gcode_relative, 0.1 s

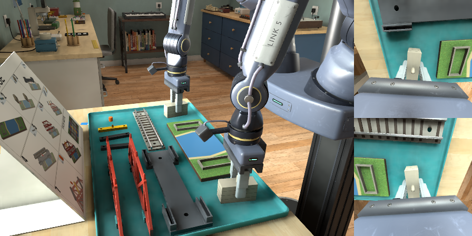R 380 -232 35, 0 0 -100, 14 -99 0, 29. L 381 238 36, 0 0 -100, -15 -99 0, 29. Base. Camera 666 700 444, -27 -87 -42, -96 29 1

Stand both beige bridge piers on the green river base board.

T1 G91 G1 X0.2 Y0.4 Z4.1 A0.0 B0.0 C-0.3 S0.1
T2 G91 G1 X0.0 Y-0.3 Z4.1 A0.0 B0.0 C0.3 S0.1
